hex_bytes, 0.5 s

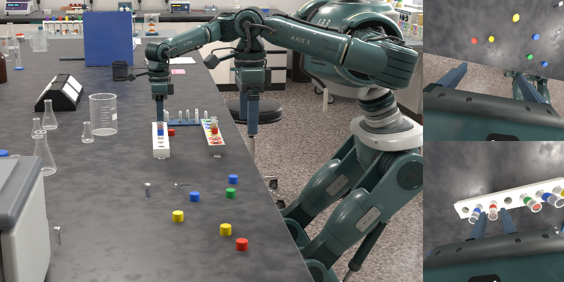R -161 519 1943, 1 100 0, -10 0 100, 31. L 79 360 1327, 0 100 1, -9 -1 100, 110. Base. Camera 613, 0 29 96, 100 0 0

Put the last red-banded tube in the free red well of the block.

805800854800800800B8E800800800800800800000800800800
